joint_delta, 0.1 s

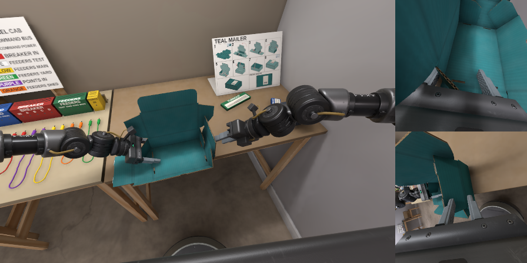R joints 85 51 -100 127 -37 -16 -25, 475 -136 129, 30 61 -73, 12 -78 -61, 30. L joints 80 42 -122 99 -5 12 -119, 520 127 20, 14 -79 -60, -99 -14 -5, 78. Torso joints 781. Base. Camera 125 -9 612, 63 -7 -77, -11 -99 0

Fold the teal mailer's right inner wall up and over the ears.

R505459500519478440545501 L495497495499500484489499 B500500500
